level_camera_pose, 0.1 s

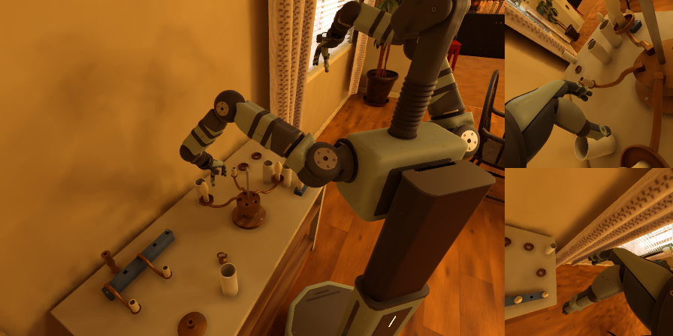R 267 311 1085, 0 100 0, -25 0 97, 81, tips 13 -11 103, 20 89 104, 5 90 105, -9 34 55. L -157 699 864, 0 100 -1, -48 -1 -88, 63, tips 12 -1 104, 20 -78 105, 5 -77 105, -8 -34 55. Base. Camera 1642, -1 60 80, 100 2 0
R567578521500600500475500597081t500500500i500500500m500500500r500500500 L461675466500600499452499412063t500500500i500500500m500500500r500500500 B500500500

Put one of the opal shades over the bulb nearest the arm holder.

Rr500500501 L448677471499600499490499400064t500499500m500501500
